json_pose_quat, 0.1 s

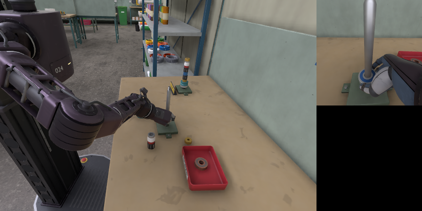R 506 48 55, 10 61 -79, 99 -15 1, 21, tips 15 20 104, 12 70 104, 5 38 52, -9 36 47, -18 35 43. Camera 521 -537 506, -7 83 -55, 99 11 3
{"arm": {"position": [0.506, 0.048, 0.055], "rotation": [0.210, -0.717, -0.615, -0.251], "gripper": 0.021, "thumb": [0.015, 0.020, 0.104], "index": [0.012, 0.070, 0.104], "middle": [0.005, 0.038, 0.052], "ring": [-0.009, 0.036, 0.047], "little": [-0.018, 0.035, 0.043]}}

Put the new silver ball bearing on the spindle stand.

{"arm": {"position": [0.506, 0.049, 0.039], "rotation": [0.211, -0.718, -0.615, -0.248], "gripper": 0.006, "thumb": [0.018, 0.059, 0.083], "index": [0.021, 0.018, 0.080], "little": [-0.018, 0.035, 0.042]}}
